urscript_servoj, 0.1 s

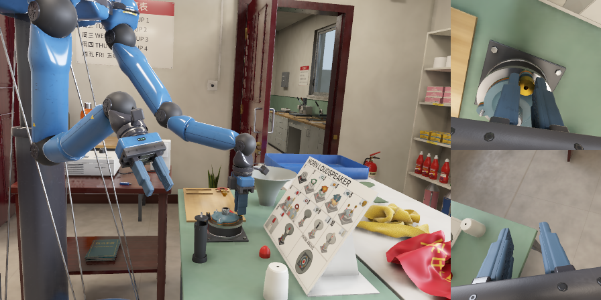R joints 25 -12 135 -10 -78 -160, 430 -421 276, 57 -45 -69, -69 -71 -11, 35. L joints -23 36 49 0 -84 -132, 588 2 85, 0 0 -100, 42 -91 0, 19. Torso joints 747. Base. Camera 641 -1115 493, -10 98 -18, 99 11 5
servoj([0.4404, -0.2084, 2.3541, -0.1660, -1.3560, -2.7969]) # right
rq_move(159) # right
servoj([-0.3976, 0.6196, 0.8478, 0.0004, -1.4719, -2.3087]) # left
rq_move(202) # left
set_torso([0.747])
set_base([0.000, 0.000, 0.0000])

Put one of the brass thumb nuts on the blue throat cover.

servoj([0.4389, -0.2069, 2.3531, -0.1671, -1.3568, -2.7958]) # right
servoj([-0.3972, 0.6176, 0.8477, -0.0017, -1.4692, -2.7719]) # left
rq_move(228) # left
set_base([0.000, 0.000, -0.0001])
